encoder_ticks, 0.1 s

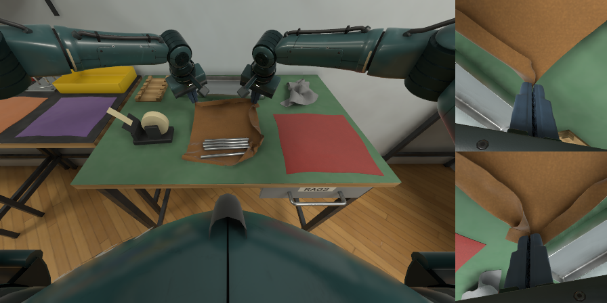R joints 102 20 -108 75 83 -65 -94, 630 -98 897, 42 -1 -91, 42 88 19, 2. L joints 104 24 -111 77 84 -62 -93, 632 123 899, 44 0 -90, -45 87 -22, 2. Torso joints 303. Base. Head 0 50. Camera 106 0 1227, 64 0 -77, 0 -100 0
3210,2274,814,2897,2996,1305,979,2,3231,2316,783,2925,3008,1340,989,2,303,0,0,2048,2049,2616

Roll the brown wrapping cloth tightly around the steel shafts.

3196,2279,789,2920,2917,1357,1036,0,3226,2314,743,2945,2936,1402,1037,5,303,0,0,2048,2050,2616
